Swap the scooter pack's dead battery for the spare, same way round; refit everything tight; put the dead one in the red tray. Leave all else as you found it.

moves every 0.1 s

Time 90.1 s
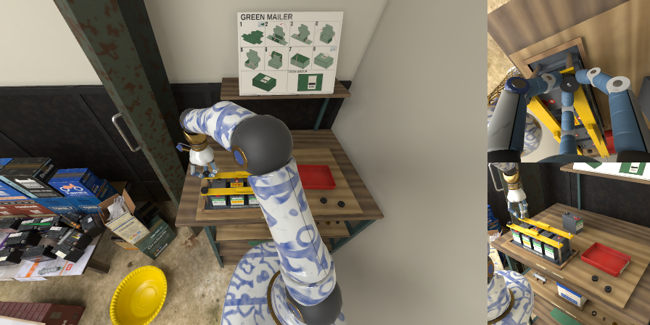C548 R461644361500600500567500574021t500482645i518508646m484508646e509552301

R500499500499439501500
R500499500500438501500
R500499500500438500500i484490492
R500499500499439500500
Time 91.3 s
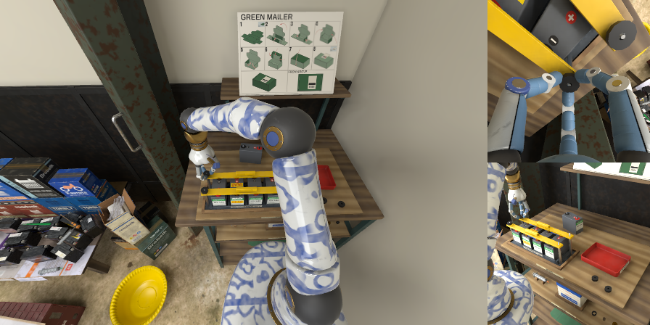C548 R461644361500600500407500464021t500482646i518507646m484508646e521555312

R500499498500439500500
R500499498500439500500
R501499499499438500500
R501499499499438500500m516495492
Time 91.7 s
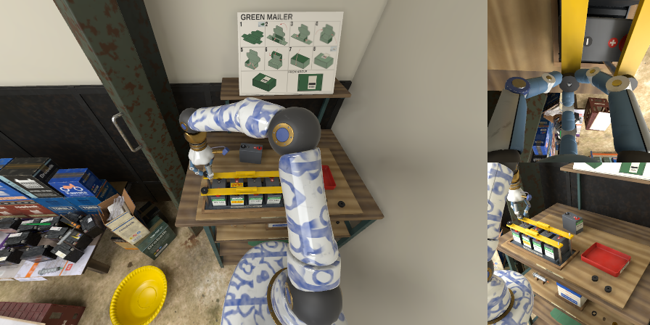C548 R461644361500600500469500405021t500482646i518507646m484508645e525558316

R501499499499438500500e514510513
R501499499499442500500
R502499500500463500500
R502499500500486500500
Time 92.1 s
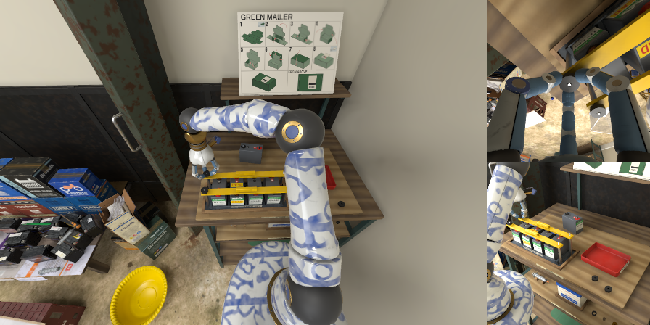C548 R461644361500600500543500410021t500482646i518507646m484508646e530561321

hold
hold
R501499500500502500500t500509496i488492493m512496494
R501499500500507500500t500503499i496497498m504499498
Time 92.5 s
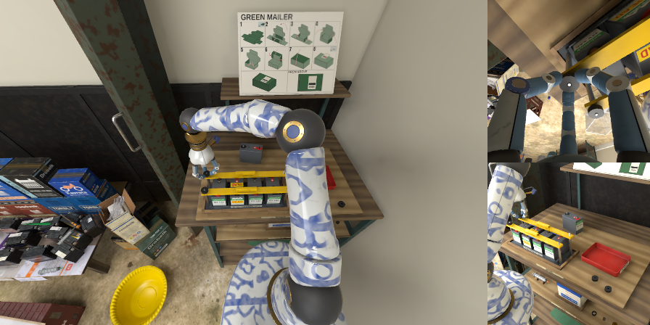C548 R461644361500600500545500411021t500482646i518507646m484508646e530562321

R501499500500527500500t500499500i501500500m499500500
R502499500500549500500t500499500i501501500m499500500
R502499500500560499500t500498500i501501500m499500500
R501500499500562499500t500498500i502502500m498501500
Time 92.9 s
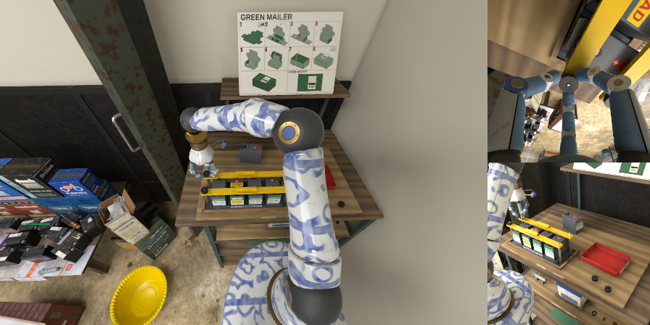C548 R461644361500600500488500401026t500479646i520508646m482510646e527559318

R500500500501562500500t500497499m497501499
R500500500501562500500
R500500500500562500500
R500500500500562499500t500499501i501502501m498501501
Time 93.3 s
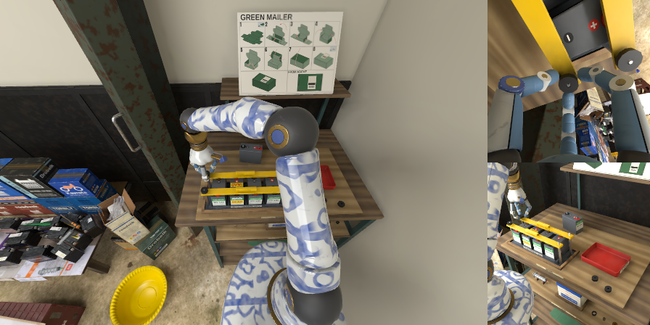C548 R461644361500600500415500447031t500476646i522509646m480511645e522556313

R500500500500562499500t500499501i500503500
R500499500501562500500t500499501i500503500m499501501
R500499500501562500500t500499500
R501500499500562500500m499501500
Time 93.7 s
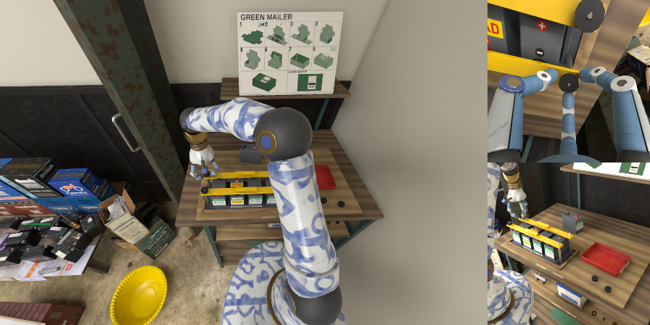C548 R461644361500600500406500533034t500475647i522512646m478512646e517554309

R500500500500562500500
R500500500501562500500
R500499500501562499500
R500499499500562500500
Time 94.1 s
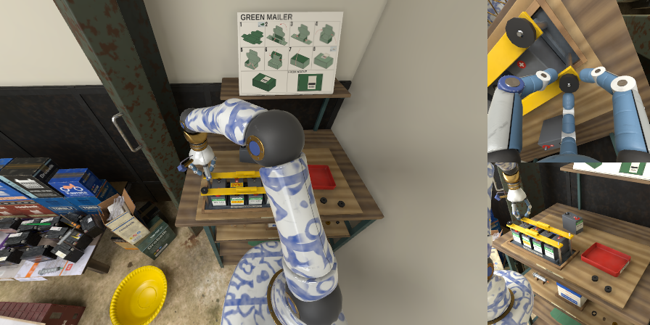C548 R461644361500600500468500595035t500475646i522512646m477513646e513553305

R500500500500562500500
R500500500500562500500
R500500499501561500500
R500499499501561499500e494499494
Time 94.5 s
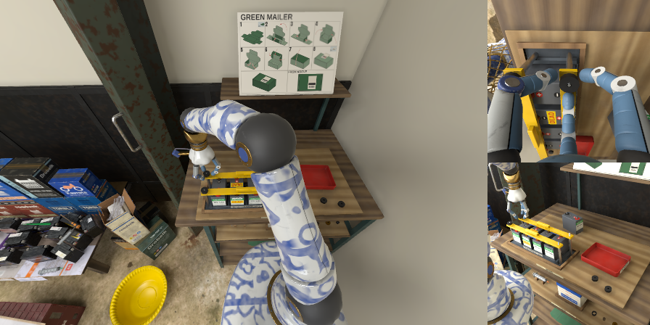C548 R461644361500600500544500590035t500475646i522512646m477513646e509552302

R501499500500562499500
R500500500500562500500
R500500500501561500500
R500500499501562499500
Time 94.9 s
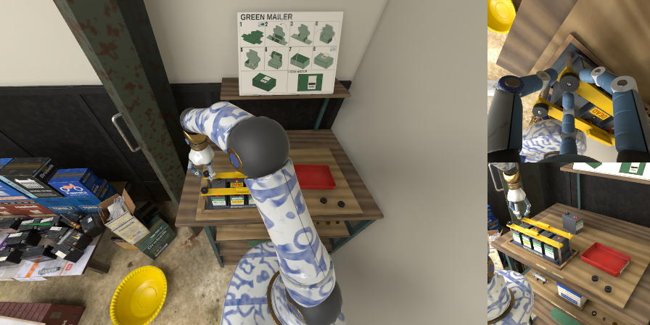C548 R461644360500600500598500522035t500475646i522512646m477513646e506552299

R500500500500562499500
R500500500500558500500
R500500500501537500500
hold
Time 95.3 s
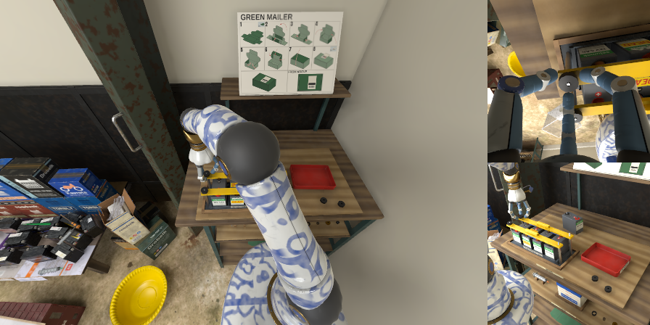C548 R461644360500600500579500439035t500475646i522512646m477513646e503552297

R500499500500502500500
hold
Rt500502500i498499500m502499500
R500500501500499500500t500504500i496498500m504498500
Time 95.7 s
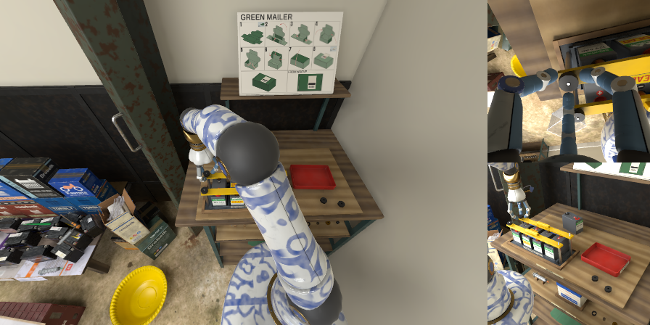C548 R461644360500600500578500438034t500475646i522512646m478512646e503552297

R501500502500498500500t500504500
R501500501500496500500t500504500i496498500m504498500
R500499500500492500500t500504500i497498500m504498500
R500499500500472500500t500501499i499499499m502499499
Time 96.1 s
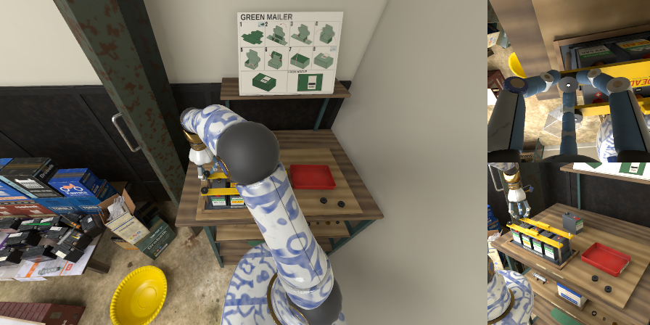C548 R461644361500600500582500443025t500479647i517510646m482510647e503553297

R500500500500452500500t500506497i493496496m507496496
R501500500500441500500t500511494i486492492m514493492
R501499500499438500500t500512494i484490491m517493491
R501499500499438501500t500511495i485490492
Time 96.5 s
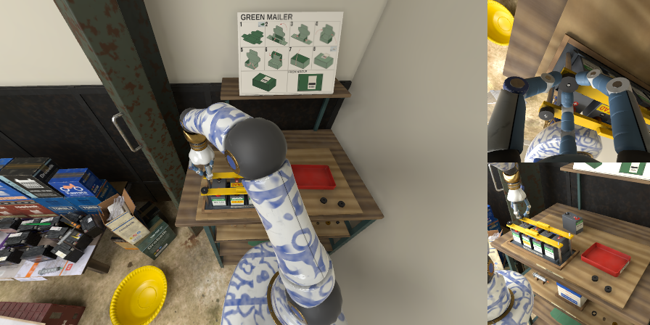C548 R461644361500600500599500516021t500481645i516510645m483508645e506552300

R500499500499438501500m516495492
R500499500500438501500
R500499500500439500500
R500499500500439500500
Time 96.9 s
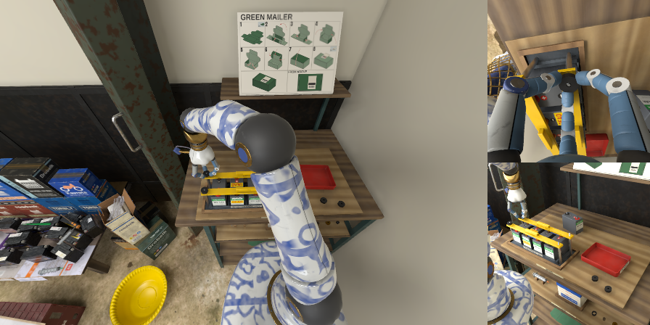C548 R461644361500600500549500587021t500481645i516509645m483508645e510552302

R500499500499439500500
R500499500499438500500
R500499500499438500500
R500499500499438501500
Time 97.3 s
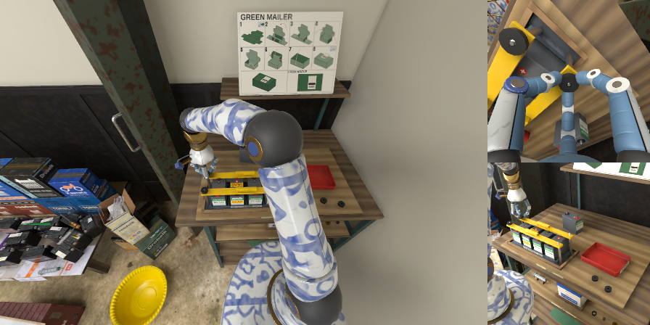C548 R461644361500600500463500593021t500482645i516510645m483508645e514553306

R500499500499438501500m516496492
R500499500500439500500
R500499500500438500500
R500499499499438500500
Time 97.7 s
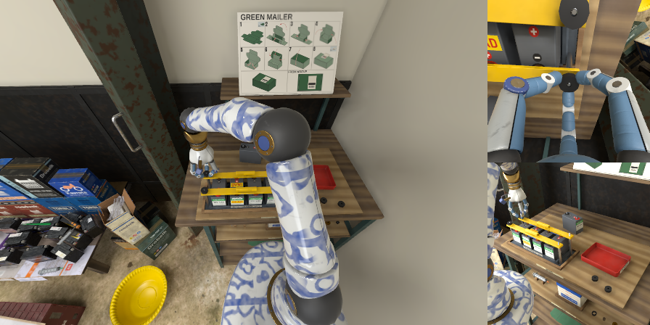C548 R461644361500600500404500530021t500482645i516509645m484509645e518554309

R500499499499438500500e512505511
R500499499500439500500
R500499499500439500500
R500499499500439500500
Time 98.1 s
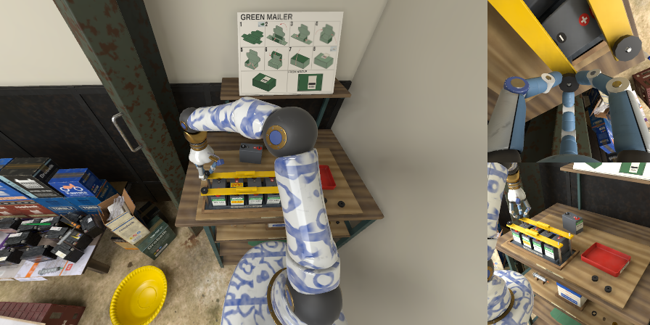C548 R461644361500600500417500444021t500482645i516509645m484509645e522556313

R501499499499438500500
R501499499499438500500
R501499499499439500500
R501499500500438500500
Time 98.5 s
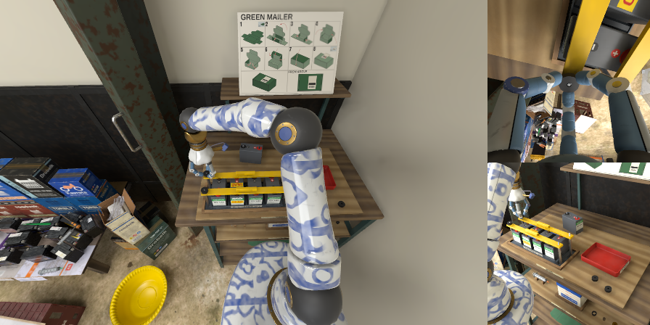C548 R461644361500600500491500400021t500482645i516509645m484509645e527559318

R501499500500443501500
R501499500500464500500
R501499500500486500500i484490491m517496493
hold
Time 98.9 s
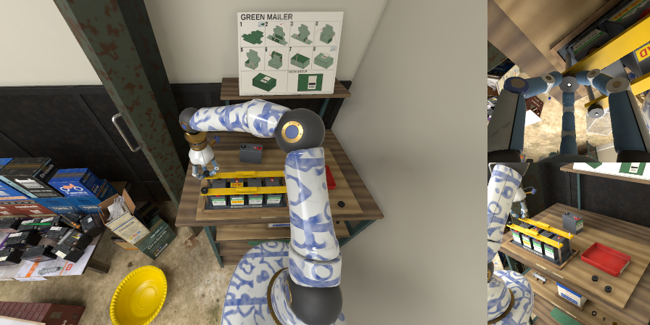C548 R461644361500600500544500410021t500482645i516509646m484509645e529561320

hold
R501499500500501500500t500508497i488492493m513496494
R501499500500506500500t500503499i496497498m504499498
R501499500500527500500t500499500i500501500m499500500
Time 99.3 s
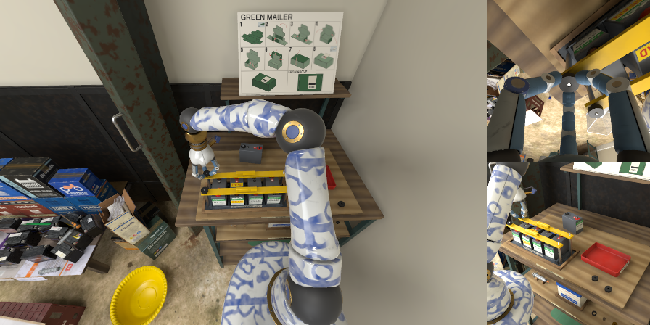C548 R461644361500600500542500409022t500481646i517509646m483509646e529561320

R501499500500549500500i501501500m499501500
R501500500500560500500t500498500i501501500m499501500e491493491
R500500500500562500500t500498500i502501500m498501500
R500500500500562499500i502502500
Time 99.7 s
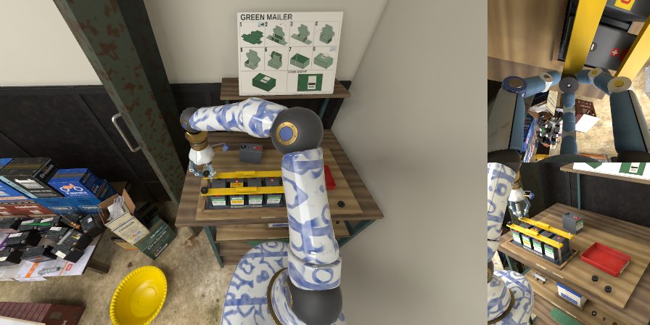C548 R461644361500600500466500406027t500479646i519510646m481511646e526558317

R500499500500562499500i501501500
R500499500501562500500i501501500
R500500500501562500500t500498500i502501500m499501500
R500500499500561500500m498501500
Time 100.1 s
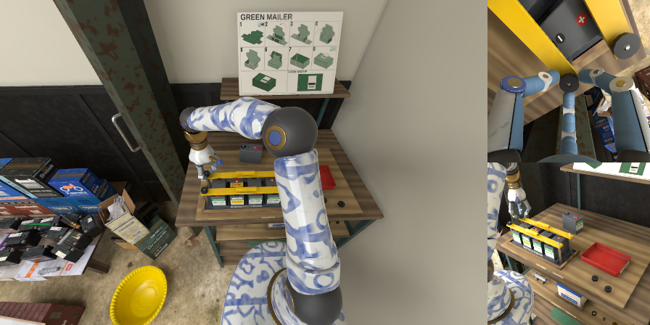C548 R461644361500600500405500468030t500477646i520512646m480512646e521555312

R500499500500562500500t500498501i502501501
R501499500500562499500t500498501
R501500500500562499500
R500500500501562500500m499500501
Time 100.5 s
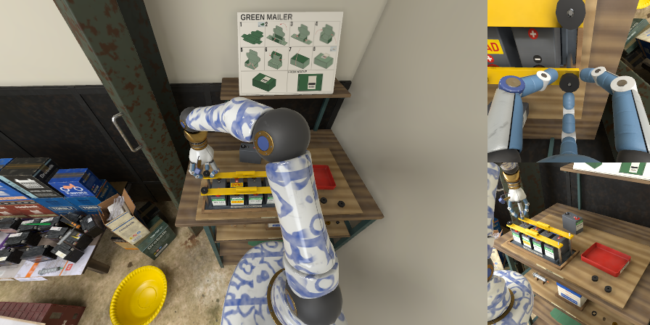C548 R461644361500600500416500554034t500475647i522513647m478512646e516554308

R500500500501561500500
R500500500500562500500
R500500500500562500500
R500499500501562500500
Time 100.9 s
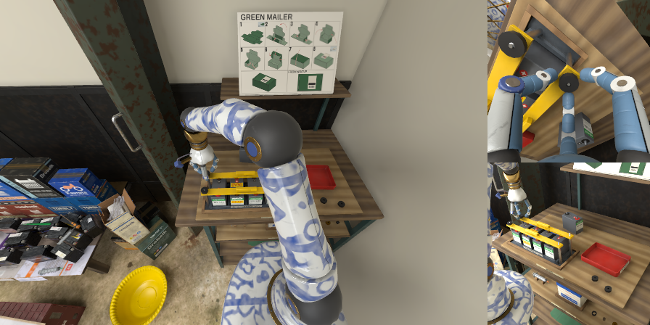C548 R461644361500600500490500600035t500475647i522513647m477513647e512553304

R500499499501561499500
R500500500500562499500
R500500500500562500500
R500500500501562500500
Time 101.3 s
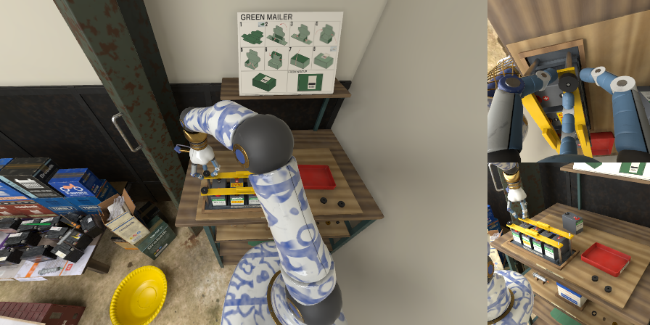C548 R461644361500600500571500570035t500475647i522513647m477513647e508552301

R500499500501562500500
R500500500500561499500
R500500500500561499500e493501495
R500500500501561499500
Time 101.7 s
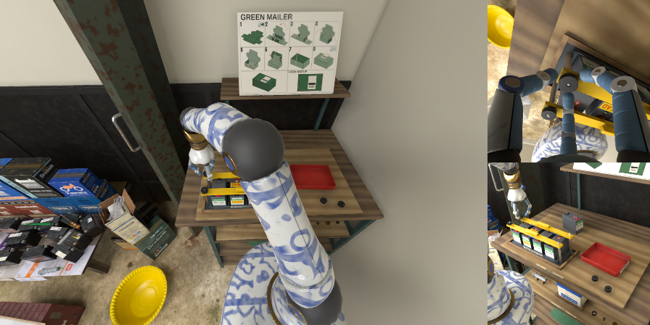C548 R461644361500600500599500488035t500475647i522513647m477512647e505552299

R501499500501558500500
R500499500500537500500
R500500500500514500500
hold
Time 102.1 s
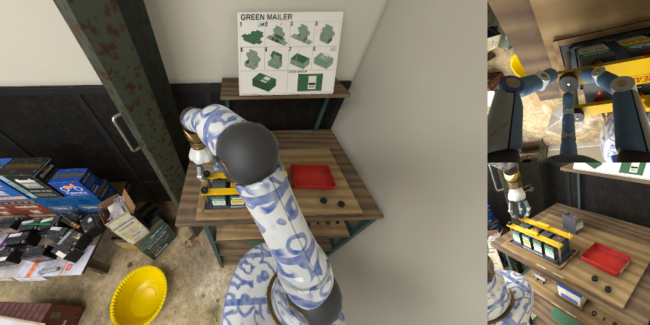C548 R461644361500600500578500438035t500475647i522513647m477512647e502553297

hold
R500499500t500503500i497498500m503499500
R500499500500498500500t500505500i495497500m505498500
R500499500500496500500t500505500i495497500m505497500
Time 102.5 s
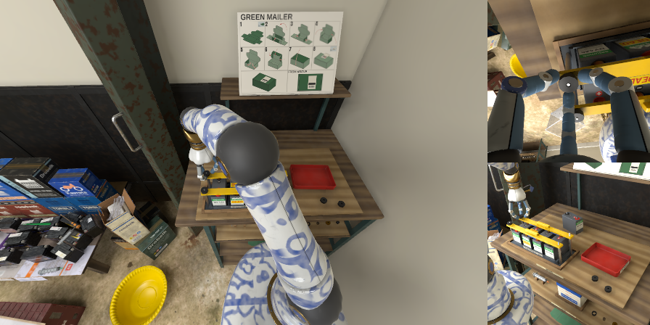C548 R461644361500600500579500439030t500477647i520511647m480512647e503553297

R500500500500492500500i498499500m503498500
R500500500500473500500t500504498i495497497m506497497
R500500500500452500500t500508497i490494495m511494495
R501500500500440500500t500508496m511495494
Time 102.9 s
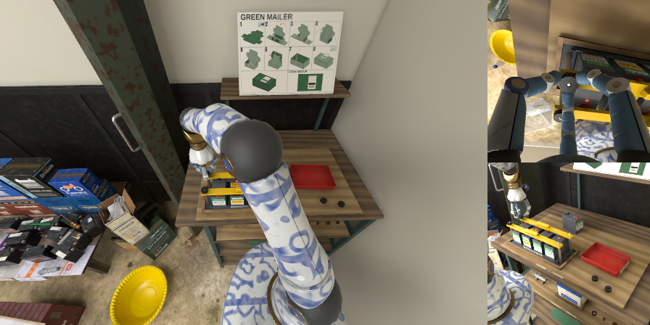C548 R461644361500600500599500483022t500481646i516510646m482509646e504552298

R501499500499438501500t500508496i489493494m513494494
R500499500499439501500t500509496i488492494m514494493
R500499500500439500500t500511495i486491492m515494492
R500499500500438500500t500512494i485490491m517493491
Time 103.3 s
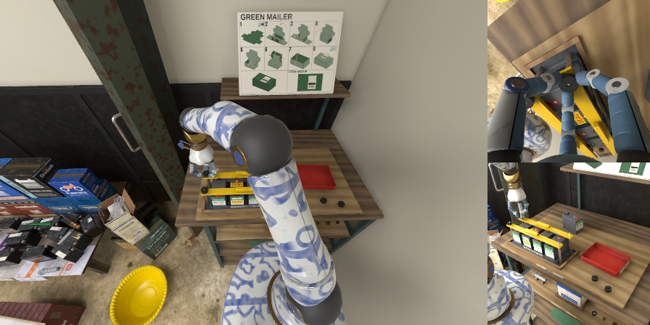C548 R461644361500600501575499566021t500481646i516510646m483508646e508552301

R500499500499438500500
R500499500499439500500
R500499500499439501500
R500499500499438501500
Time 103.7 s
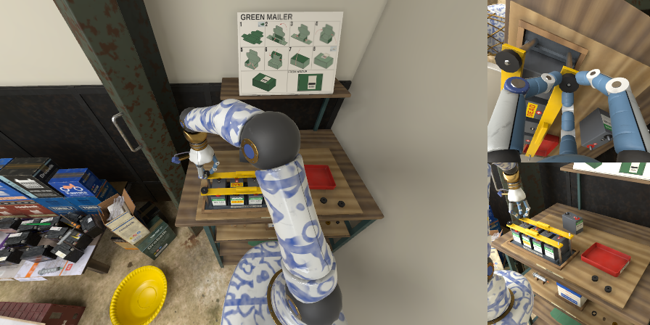C548 R461644361500600500496500600021t500482645i516510646m483508646e512552304

R500499500499438500500
R500499500500439500500
R500499500500439500500
R500499500499438500500
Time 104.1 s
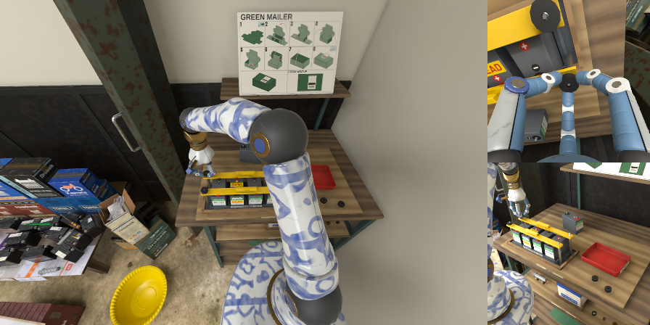C548 R461644361500600500420500559021t500482645i516509646m483508646e516553307

R500499500499438500500m517494492
R500499500499439500500
R500499499499439500500e513504511
R500499500499439500500
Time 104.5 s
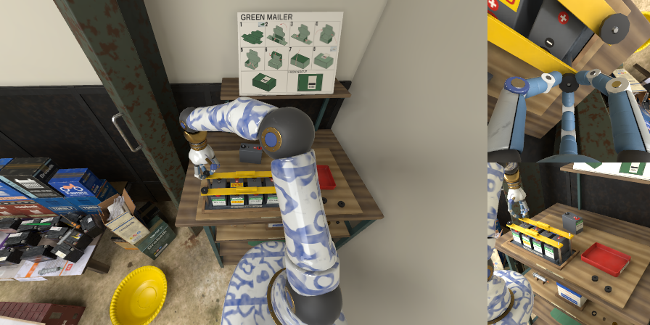C548 R461644361500600500401500486021t500482645i516509646m483508646e520555311

R501499500499438501500
R501499499500438501500
R501499499500438500500
R500499499500438500500
